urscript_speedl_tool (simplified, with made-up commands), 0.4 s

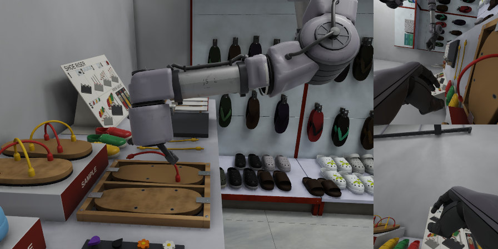R -1 198 1033, -77 35 -53, -52 -82 22, 11, tips 15 28 124, 22 65 126, 5 44 74, -11 40 66, -27 38 59. L -130 258 637, -59 62 51, -37 35 -86, 27, tips 15 -26 125, 22 -68 125, 5 -68 125, -11 -40 66, -27 -38 59. Base. Camera 390, 0 34 94, 100 0 0

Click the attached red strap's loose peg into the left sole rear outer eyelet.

right: speedl(in_tool([0.000, 0.000, 0.000, 0.00, 0.00, 0.00]), a=5)
right: rq_move(226)
right: set_thumb([0.000, 0.000, 0.000])
right: set_index([0.000, 0.000, 0.000])
right: set_middle([0.000, 0.000, 0.000])
right: set_ring([0.000, 0.000, 0.000])
right: set_little([0.000, 0.000, 0.000])
left: speedl(in_tool([0.001, -0.017, 0.009, 0.20, -0.13, 0.29]), a=5)
left: rq_move(182)
left: set_thumb([0.000, 0.000, 0.000])
left: set_index([0.000, 0.000, 0.000])
left: set_middle([0.000, 0.000, 0.000])
left: set_ring([0.000, 0.000, 0.000])
left: set_little([0.000, 0.000, 0.000])
set_base([0.000, 0.000, 0.000])
